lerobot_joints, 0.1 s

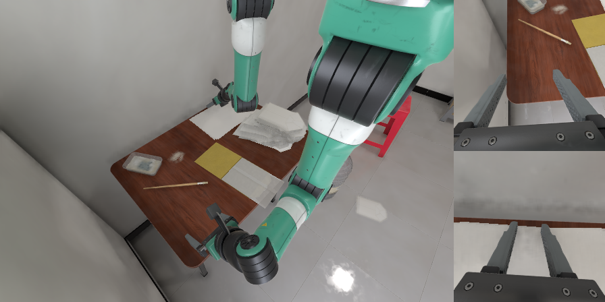R joints 97 -5 79 -141 39 -57, 52 -578 742, 32 -65 -69, -89 -45 0, 40. L joints 34 -15 123 -132 107 -80, 240 151 886, 34 -63 -69, -88 -48 0, 80. Torso joints 318. Base. Camera 225 391 1456, -17 -64 -75, -96 28 -2
{"right_j1.pos": 96.9, "right_j2.pos": -4.9, "right_j3.pos": 78.5, "right_j4.pos": -141.0, "right_j5.pos": 39.4, "right_j6.pos": -56.6, "right_grip.pos": 50, "left_j1.pos": 34.1, "left_j2.pos": -14.9, "left_j3.pos": 123.3, "left_j4.pos": -131.6, "left_j5.pos": 106.5, "left_j6.pos": -80.2, "left_grip.pos": 100, "t1.pos": 317.5, "forward.pos": 0.0, "left.pos": 0.0, "turn_left.pos": 0.0}

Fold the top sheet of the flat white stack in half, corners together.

{"right_j1.pos": 96.3, "right_j2.pos": -3.0, "right_j3.pos": 72.7, "right_j4.pos": -138.3, "right_j5.pos": 36.1, "right_j6.pos": -59.9, "right_grip.pos": 50, "left_j1.pos": 34.1, "left_j2.pos": -14.9, "left_j3.pos": 123.3, "left_j4.pos": -131.6, "left_j5.pos": 106.5, "left_j6.pos": -80.2, "left_grip.pos": 100, "t1.pos": 317.5, "forward.pos": 0.0, "left.pos": 0.0, "turn_left.pos": 0.0}
